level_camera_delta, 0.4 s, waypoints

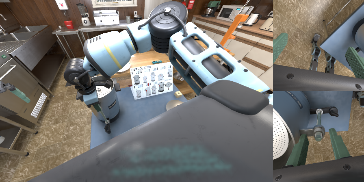R -198 392 260, 0 100 2, 43 2 -90, 40. L -507 308 191, 1 100 -1, 71 0 70, 110. Base. Head -27 47. Camera 718, 0 74 68, 100 0 0

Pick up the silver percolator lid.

R513450504 L500500500 B500500500
